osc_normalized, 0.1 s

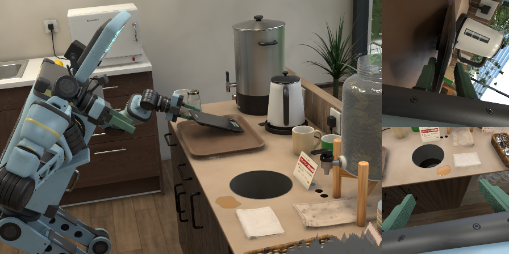R 278 -428 1144, 80 -10 -59, -1 -99 15, 110. L 590 175 935, 90 -24 -36, 37 -1 93, 32. Camera 216 -1880 1665, 16 92 -35, 98 -19 -8

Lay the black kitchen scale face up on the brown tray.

[0.000, 0.000, 0.000, 0.000, 0.000, 0.000, -1.00, 0.009, -0.005, -0.014, 0.023, 0.045, -0.013, 0.06]
